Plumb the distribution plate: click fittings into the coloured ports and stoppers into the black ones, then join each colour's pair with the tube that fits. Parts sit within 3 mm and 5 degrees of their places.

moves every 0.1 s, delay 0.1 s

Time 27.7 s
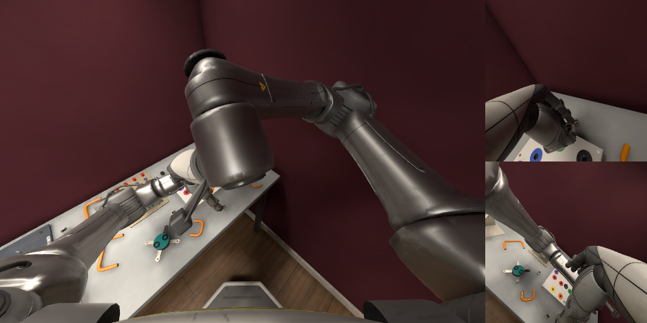C547 R473580301499600507422495562104t509490633i525612635m507613635r489613631e558548336 L486641390525597501504500400012t516466634i525438636m506437636r489453560e410610307

L481510501500504500500t500487496i499506498
L492510500t500487496
Lt500487496
L501500499t500487496
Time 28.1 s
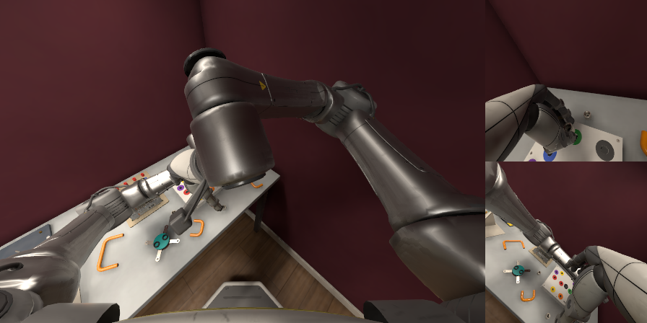C547 R473579301499600507422495562104t509490633i525612635m507613635r489613631e558548336 L478645391526597500499500400012t516466634i526438636m506437636r489453560e402608304

L501499499t500487496
Lt500487496
Lt500487496
Lt500487496
L502499499t500487496
Lt500487496
Lt499487496
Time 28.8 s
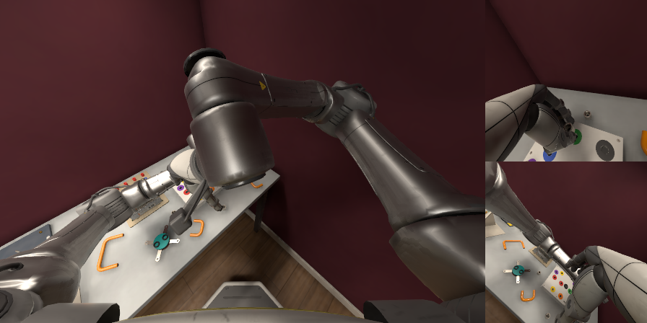C547 R473579301499600507422495562104t509490633i525612635m507613635r489613631e558548336 L478645391525597500499500400012t516466634i526438636m506437636r489453560e402609304

Lt499487496
Lt499487496
Lt499487496
L501502499502500501500t499487496
L502507499503500503500t499487496
L502509499t499487497
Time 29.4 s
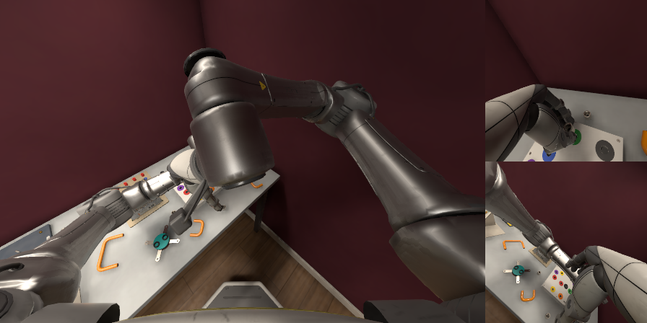C547 R473579301499600507422495562104t509490633i525612635m507613635r489613631e558548336 L478646391524597501499501400012t516466634i526438636m506437636r489453560e402609304

L501509499t499487497
L501507499t499487496
L501506499t499487496
L500505499t499487496
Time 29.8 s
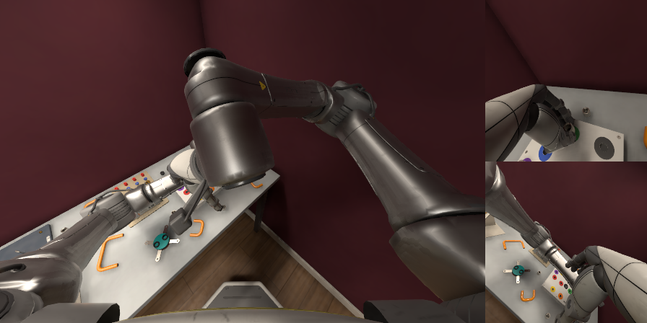C547 R473579301499600507422495562104t509490633i525612635m507613635r489613631e558548336 L478650392523597502499502400012t516466634i526438636m506437636r489453560e403611302

L500504498t499487496
L501502498t499487496
L501501499t499487496
L501501499t499487496
